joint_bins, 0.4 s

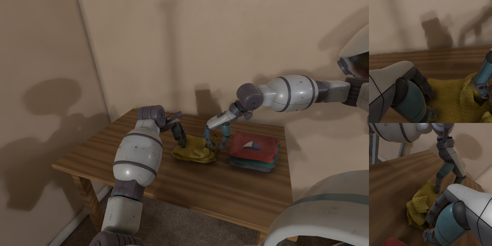R joints 113 59 -81 123 68 -57 28, 670 -126 54, -3 3 -100, 76 65 0, 18, tips 22 39 153, 30 77 155, 6 78 154. L joints 87 24 -41 95 63 -76 19, 801 -30 41, -21 -30 -93, -82 57 1, 18, tips 21 -39 153, 30 -77 155, 5 -77 154. Torso joints 261. Base. Camera 156 362 551, 74 -47 -48, -56 -83 -5

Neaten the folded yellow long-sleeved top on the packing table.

132 125 132 128 129 120 135 39 128 128 128 128 128 128 128 128 128 128 128 128 128 128 128 128 41 128 128 128 128 128 128 129 127 129 128 128 128 128
